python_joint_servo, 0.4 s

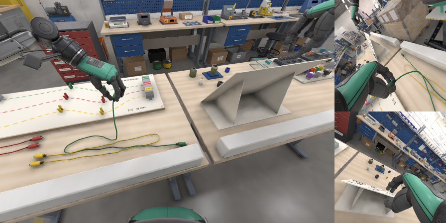R joints 103 80 -69 108 81 -79 27, 492 -366 332, 10 1 -99, 99 0 10, 24, tips 15 27 125, 23 66 126, 6 67 126, -10 40 66, -22 39 59. L joints 87 63 -74 99 121 -76 -56, 454 189 188, 0 -5 -100, 1 100 -5, 8, tips 15 -35 125, 23 -58 125, 6 -59 125, -10 -43 56, -22 -41 51. Torso joints 295. Base. Head 0 42. Camera 115 0 471, 69 0 -73, 0 -100 0
right.servo_j([1.791, 1.401, -1.197, 1.877, 1.419, -1.387, 0.476])
right.gripper.move(0.024)
right.move_thumb(0.015, 0.027, 0.125)
right.move_index(0.023, 0.066, 0.126)
right.move_middle(0.006, 0.067, 0.126)
right.move_ring(-0.010, 0.040, 0.066)
right.move_little(-0.022, 0.039, 0.059)
left.servo_j([1.512, 1.095, -1.292, 1.731, 2.104, -1.334, -0.973])
left.gripper.move(0.008)
left.move_thumb(0.015, -0.035, 0.125)
left.move_index(0.023, -0.058, 0.125)
left.move_middle(0.006, -0.059, 0.125)
left.move_ring(-0.010, -0.043, 0.056)
left.move_little(-0.022, -0.041, 0.051)
torso.move(0.295)
base.move(0.000, 0.000, 0.000)
head.move(0.001, 0.739)

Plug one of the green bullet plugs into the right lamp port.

right.servo_j([1.791, 1.401, -1.197, 1.878, 1.418, -1.387, 0.476])
right.move_thumb(0.015, 0.027, 0.124)
right.move_little(-0.021, 0.040, 0.060)
left.servo_j([1.502, 1.395, -1.261, 1.952, 1.965, -1.114, -0.543])
left.gripper.move(0.000)
left.move_thumb(0.017, -0.058, 0.116)
left.move_index(0.021, -0.047, 0.121)
left.move_middle(0.006, -0.048, 0.120)
left.move_little(-0.021, -0.041, 0.051)
